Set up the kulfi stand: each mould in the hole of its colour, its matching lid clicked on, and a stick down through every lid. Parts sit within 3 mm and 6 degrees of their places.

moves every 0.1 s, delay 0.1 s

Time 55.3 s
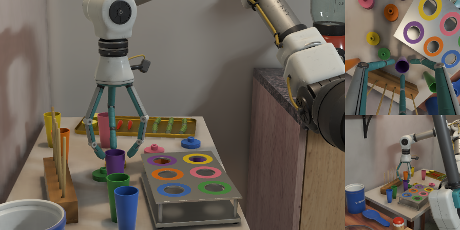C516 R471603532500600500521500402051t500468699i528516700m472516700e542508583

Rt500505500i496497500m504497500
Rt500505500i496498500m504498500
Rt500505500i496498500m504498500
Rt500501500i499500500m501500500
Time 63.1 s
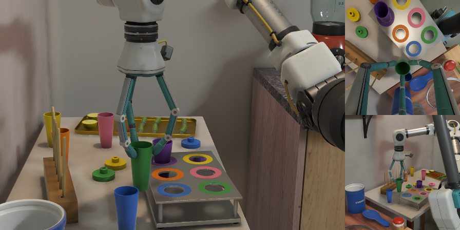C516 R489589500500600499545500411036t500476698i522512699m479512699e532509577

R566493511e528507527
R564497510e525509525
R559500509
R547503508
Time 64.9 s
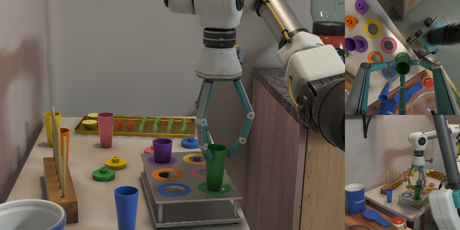C516 R522595506500600500545500411036t500476698i522512699m479512699e547513591

R501518499500499500500
R502512500t500510498i484491495m516492495
R502506499t500503500i495497499m505497499
R502504499t500499500i501500500m499500500
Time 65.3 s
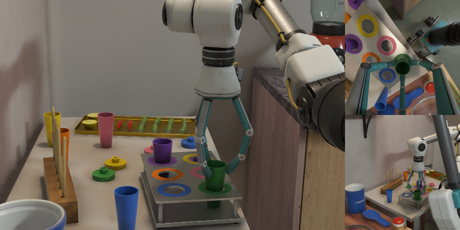C516 R522602506500600500545500411036t500476698i522513699m479512699e544514591

Rt500499500i501501500m499501500
Rt500499500i502501500m499501500
R501500500t500498500i502501500m498501500
Rt500494500i505503500m494503500
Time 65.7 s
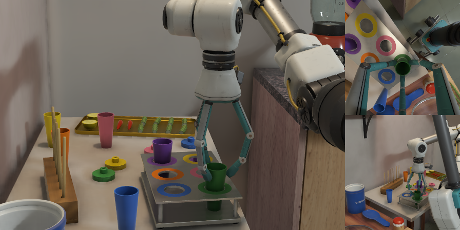C516 R522603506500600500546500411040t500474699i524514699m477513699e543515591

Rt500493500i505503500m494504500
Rt500495501m495503500
R501497499i502501500
R501492499
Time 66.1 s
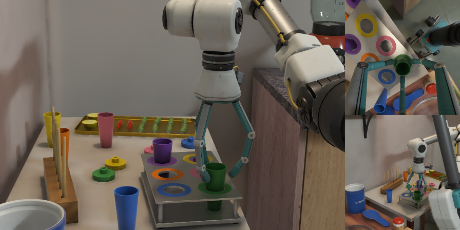C516 R522604506500600500546500411053t500467699i529516699m471517699e543515591

R499485498t500499500
R493476494
R483471488
R469474479e487486479
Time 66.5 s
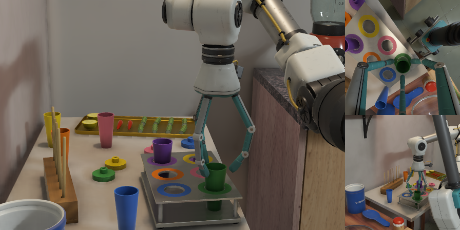C516 R521600506500600500546500411055t500466699i529517699m471517699e544514590

R457482473e477485470
R449492468e469487464
R446499467e467490461
R446503467500500501500e460501464
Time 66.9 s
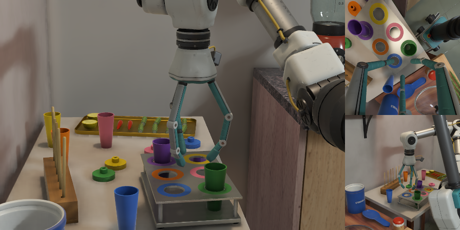C516 R508593498501600500545500411055t500465699i529517699m471517699e538507580

R448505468e453515470
R452507470e454521475
R461509475e461522480
R473509483e472519487
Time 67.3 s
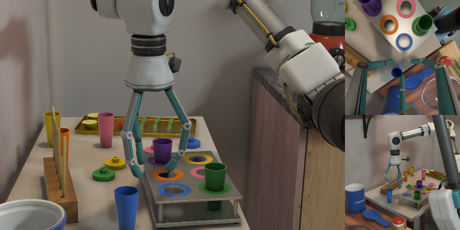C516 R489595487501600500546500411055t500465699i529517699m471517699e523509568

R485508490e482515494
R493504495e490510499
hold
hold
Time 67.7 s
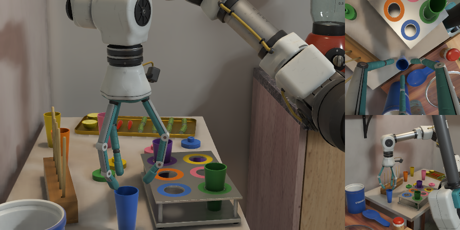C516 R481598483501600500545500411055t500465699i529517699m471517699e516514564

hold
R502505499
R502510499
R502516499
